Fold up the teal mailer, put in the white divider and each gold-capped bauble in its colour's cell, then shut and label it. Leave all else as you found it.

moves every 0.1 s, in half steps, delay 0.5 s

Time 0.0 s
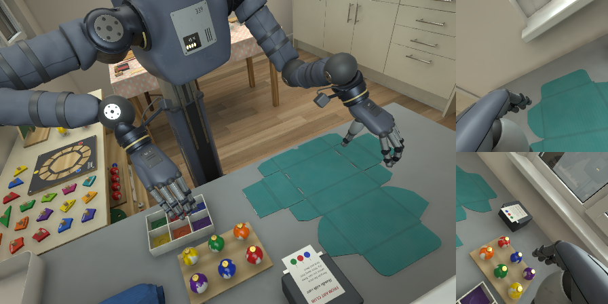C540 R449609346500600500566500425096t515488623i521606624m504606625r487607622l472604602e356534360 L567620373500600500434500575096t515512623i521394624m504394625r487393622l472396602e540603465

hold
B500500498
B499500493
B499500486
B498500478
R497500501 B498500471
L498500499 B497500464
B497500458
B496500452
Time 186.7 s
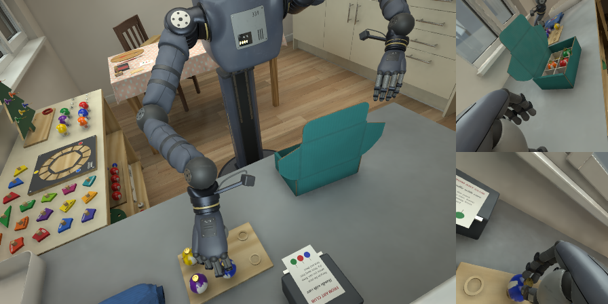C540 R471641320500600493505493400008t515534624i524556625m506558626r490540563l479539557e422597413 L606625446491599485548517586050t515486624i522420625m504421625r487420621l472418609e632555546

R539492642503488499500t501512496i498495499m500493497r500501497l500501498
R542502649503488499500t501512496i498495498l500501498
R544502650503488499500
R545504651503488499500i499494498r499501499l500501499e484514523
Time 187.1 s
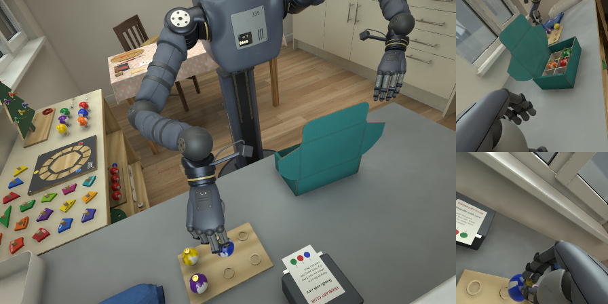C540 R474624330500600493508493401007t515534625i524555625m506558626r490540560l479540554e415592414 L607625446491599485548517586050t515486624i522420625m504421625r487420621l472418609e632555546

R549504646503490499500e503520514
R568504632504490501500e540536498
R591506615504490501500r500502499e581548484
R617504588502492501500e619550474
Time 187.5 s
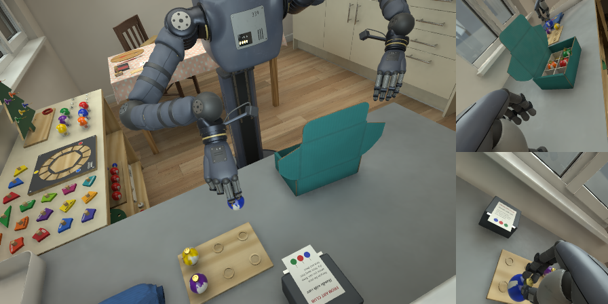C540 R483622361501600493516493402007t515534624i523556625m506558625r490541557l478541552e407596421 L606625446491598485548517586050t515486624i522420625m504421625r487420621l472418609e632555546

R632502565500494500500e643542474
R640502551502494501500e652530479
R640502546502494501500e648518489
R638502545501494498500e643508500
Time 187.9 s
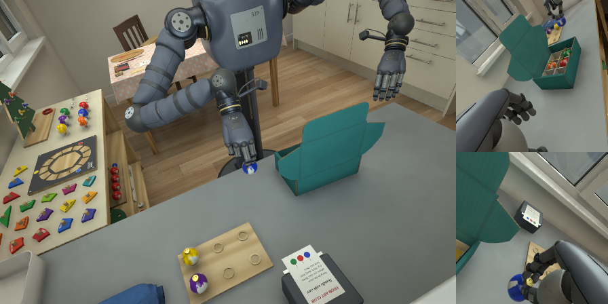C540 R497623389501600494524494403007t515534624i524555625m506558625r490542556l478542551e414603422 L606625446491599485548517586050t515486624i522420625m504421625r487420621l472418609e632555546

R636502546e634500508
R625506543500496500500
R610514538500496500500
R571530524
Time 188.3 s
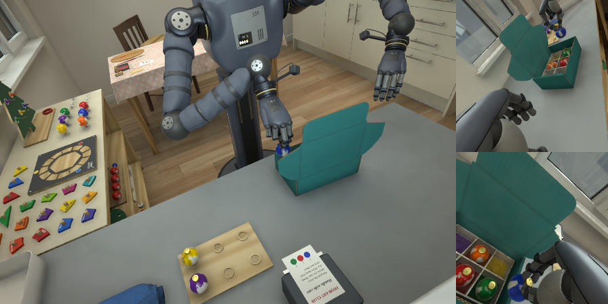C540 R526623401501600495528495404007t515534624i524555625m506558625r490543556l478542551e445609417 L607625446491599485548517586050t515486624i522420625m504421625r487420621l472418609e632555546

R529540510
R503530502
R498512499
hold
